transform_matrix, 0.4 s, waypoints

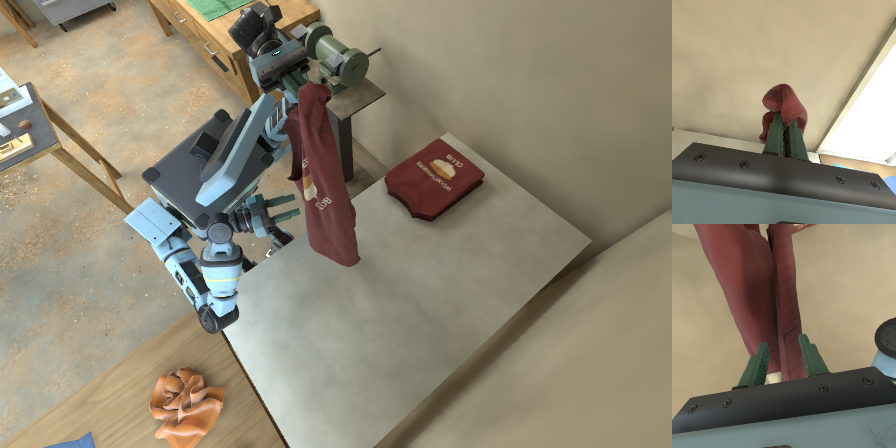R 453 28 424, 54 84 -4, -84 54 -2, 42. L 511 106 770, 95 -27 -17, -27 -96 0, 5. Base. Camera 897 -256 1215, -34 34 -88, 79 61 -7
right matrix: -0.001 -0.841 0.542 0.453 -0.041 0.541 0.840 0.028 -0.999 -0.021 -0.036 0.424; gripper: 0.042
left matrix: 0.166 -0.271 0.948 0.511 -0.046 -0.963 -0.267 0.106 0.985 0.001 -0.172 0.770; gripper: 0.005
base: 0.000 0.000 0.000

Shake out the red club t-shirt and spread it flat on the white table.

right matrix: -0.001 -0.840 0.543 0.454 -0.041 0.543 0.839 0.033 -0.999 -0.022 -0.035 0.425
left matrix: 0.164 -0.270 0.949 0.511 -0.045 -0.963 -0.266 0.105 0.985 0.001 -0.170 0.771; gripper: 0.000
